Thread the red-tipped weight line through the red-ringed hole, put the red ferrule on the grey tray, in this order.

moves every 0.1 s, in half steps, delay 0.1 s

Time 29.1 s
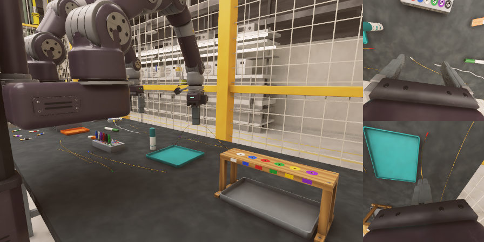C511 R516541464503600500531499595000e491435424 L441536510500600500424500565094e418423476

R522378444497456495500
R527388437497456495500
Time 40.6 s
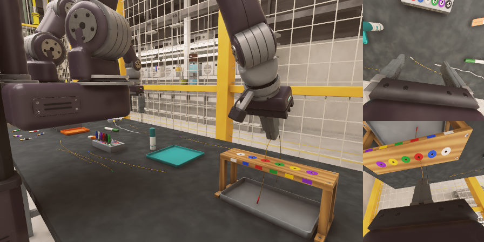C511 R557532372540582541428500570000e500425355 L441536510500600500424500566094e418423476

R494512494
R493512496
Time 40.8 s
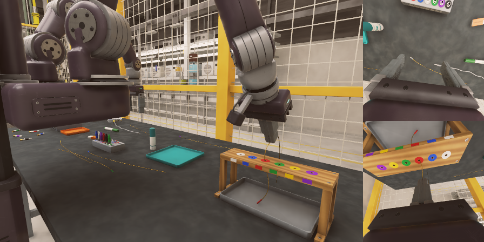C511 R556534371540582541428500570000e500426355 L441536510500600500424500566094e418423476

hold
hold
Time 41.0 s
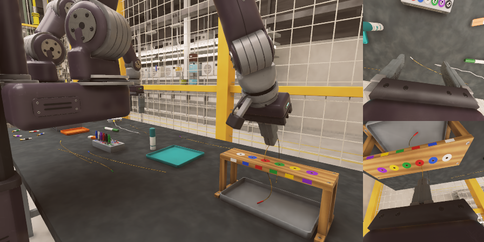C511 R556535371540582541428500570000e501427354 L441536510500600500424500565094e418423476

hold
hold
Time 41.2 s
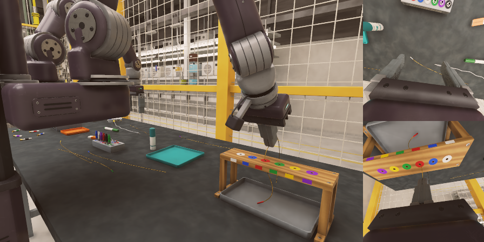C511 R555535371540582541428500570000e501427354 L441536510500600500424500565094e418423476

R498498499500500500524
hold
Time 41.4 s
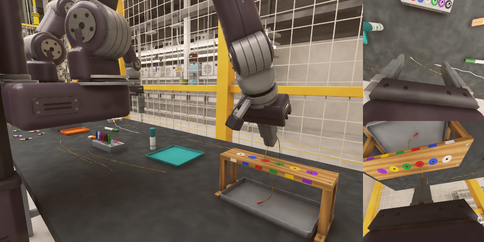C511 R555535371540582541428500570000e501427354 L441536510500600500424500565094e418423476

hold
hold
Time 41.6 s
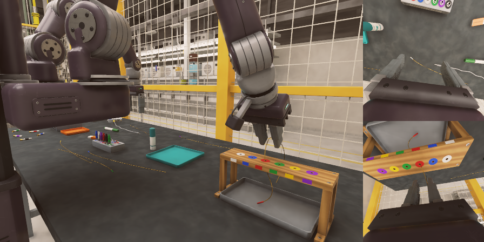C511 R556535371540582541428500570024e501427354 L441536510500600500424500566094e418423476

R492480493500500500518
R482448484
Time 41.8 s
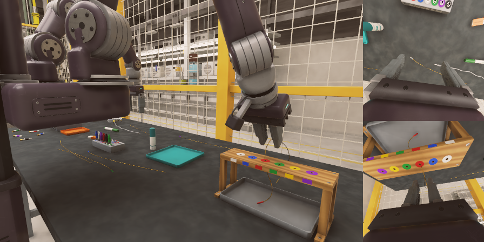C511 R555535371540582541428500570038e500426354 L441536510500600500424500565094e418423476

R471426472
R461422464
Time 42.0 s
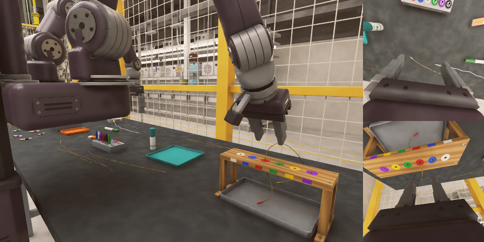C511 R554531369540582541428500570042e498423354 L441536510500600500424500566094e418423476

R466440468
R482470484
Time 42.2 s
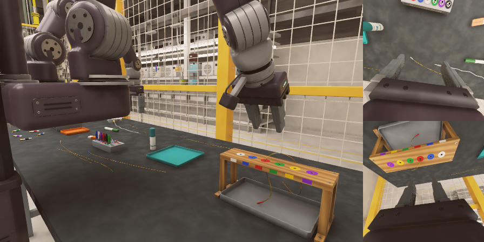C511 R551523366540582541428501570042e492417353 L441536510500600500424500566094e418423476

hold
R498500499
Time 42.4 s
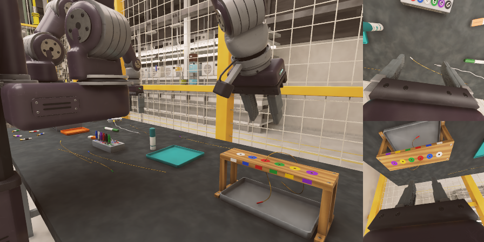C511 R548519364540582541428500570042e489414353 L441536510500600500424500565094e418423476

hold
hold
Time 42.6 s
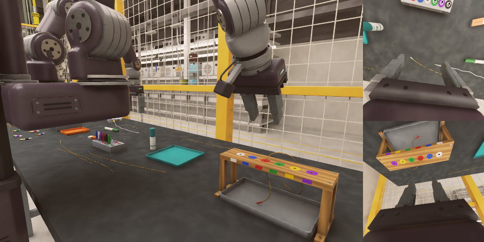C511 R549519364540582541428500570042e489414353 L441536510500600500424500565094e418423476

hold
hold
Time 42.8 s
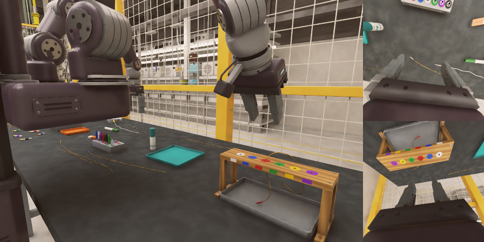C511 R548519364540582541428500570042e489414353 L441536510500600500424500565094e418423476

hold
hold
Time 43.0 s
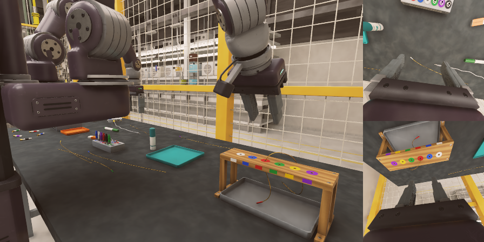C511 R548519364540582541428500570042e489414353 L441536510500600500424500566094e418423476

hold
hold
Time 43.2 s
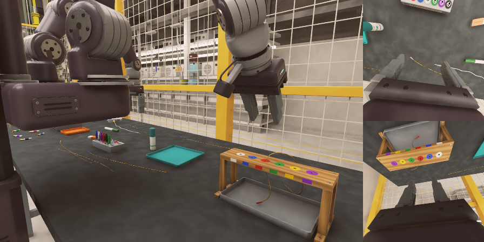C511 R548519364540582541428500570042e489414353 L441536510500600500424500566094e418423476

hold
hold
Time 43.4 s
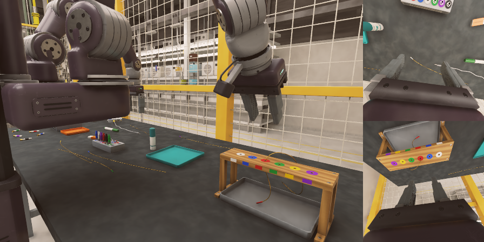C511 R548519364540582541428500570042e489414353 L441536510500600500424500566094e418423476

hold
hold
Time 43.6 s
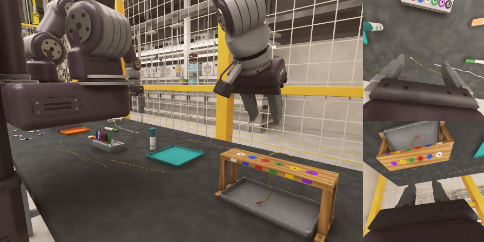C511 R548519364540582541428500570042e489414353 L441536510500600500424500565094e418423476

done
